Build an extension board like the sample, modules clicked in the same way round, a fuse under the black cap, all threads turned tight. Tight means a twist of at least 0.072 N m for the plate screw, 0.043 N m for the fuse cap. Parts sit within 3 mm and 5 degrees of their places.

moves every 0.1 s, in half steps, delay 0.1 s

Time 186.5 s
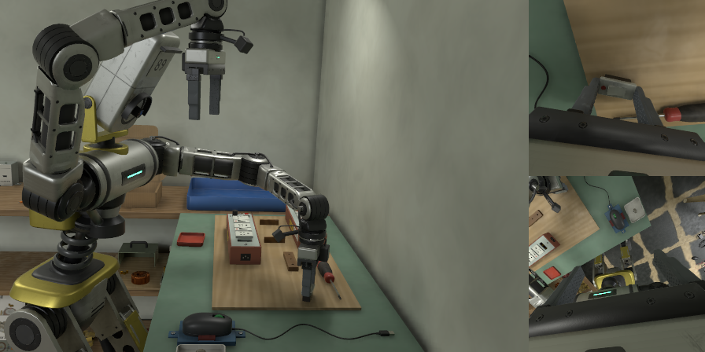C513 R470529507500600500478500402110e417502467 L533641551500600500525500597053e495577611

L500426502e503456505
L494412509500504500500
L480426528500516500500
L465454550500528502500
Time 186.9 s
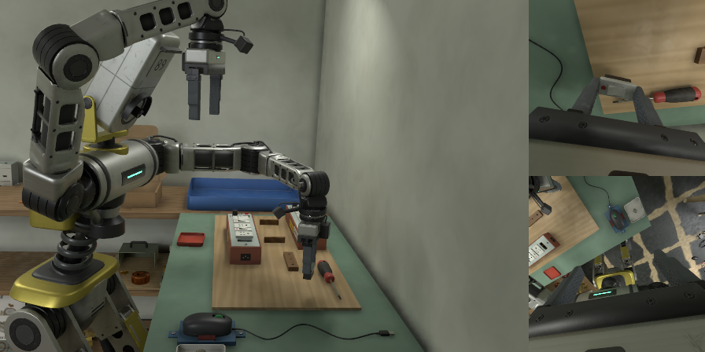C513 R470529507500600500478500402110e417502468 L532624552501600500528500596053e495569613

L450478571500538502500
L439492585502546500500
L436500591502550500500
L436502593500552502500
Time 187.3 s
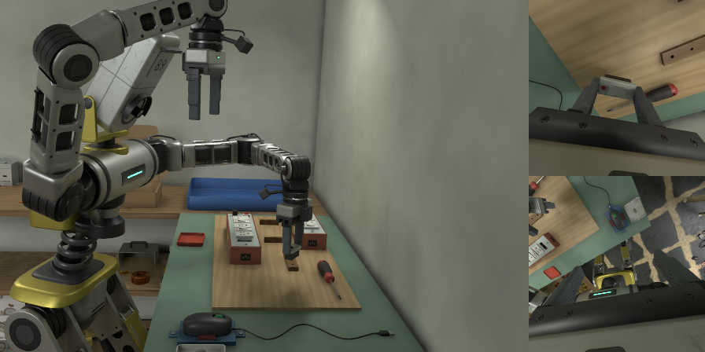C513 R470529507500600500478500402110e417502468 L521620569501600500556499583053e491566631

L434502592500552502500
L434500592500552502500
L434500592502552502500
L433502594502552502500
